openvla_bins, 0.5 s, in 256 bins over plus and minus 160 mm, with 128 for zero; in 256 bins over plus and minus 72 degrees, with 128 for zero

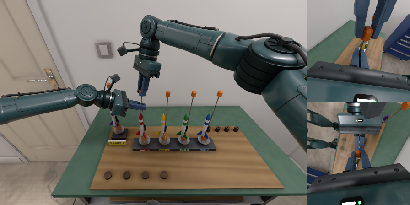R -45 -42 470, -20 87 45, -51 -49 71, 17. L -45 17 510, 87 19 45, 28 55 -79, 2. Base. Head 0 35. Camera 576, 0 -82 -57

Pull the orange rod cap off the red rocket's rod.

128 122 123 129 128 128 0 128 130 128 128 128 128 0 128 128 128 128 128
